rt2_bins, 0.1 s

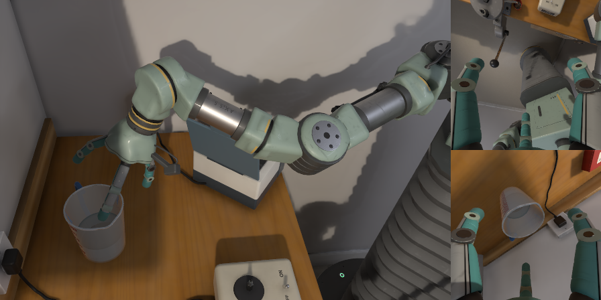R 619 -617 205, 39 -25 -88, 84 -28 46, 142, tips 0 -82 146, 71 41 146, -71 41 146. L 383 -25 503, 0 0 -100, 0 -100 0, 142, tips 0 82 147, 71 -41 147, -71 -41 147. Camera 909 -167 786, -61 -40 -69, -61 79 7

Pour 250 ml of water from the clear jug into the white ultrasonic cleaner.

0 129 126 125 129 126 125 0 128 128 128 128 128 128 128 128 128 128 128 128 128 128 128 0 128 128 128 128 128 128 128 128 128
